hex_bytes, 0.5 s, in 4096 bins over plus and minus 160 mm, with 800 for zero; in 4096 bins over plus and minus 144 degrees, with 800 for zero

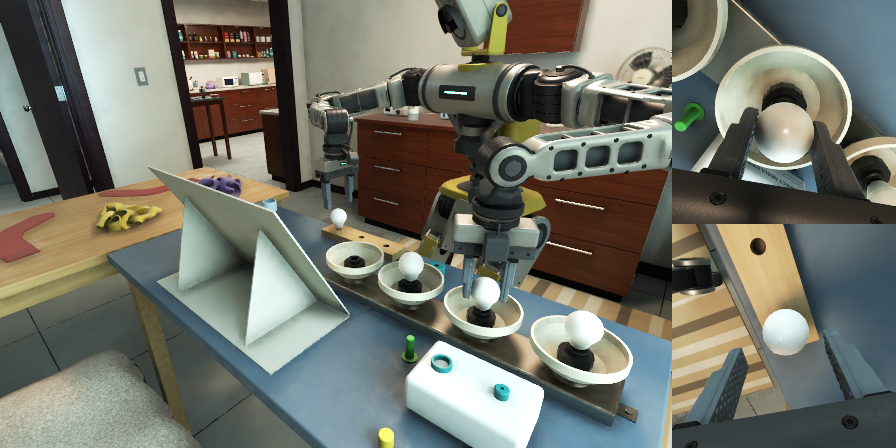R -6 345 941, 0 100 0, -76 0 -65, 64. L 225 343 498, 0 100 0, 97 0 -26, 43. Base. Camera 450, -1 40 92, 100 4 0

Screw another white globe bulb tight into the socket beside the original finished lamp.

8128139A18008007F97117F87FD807802800A32A67800800800
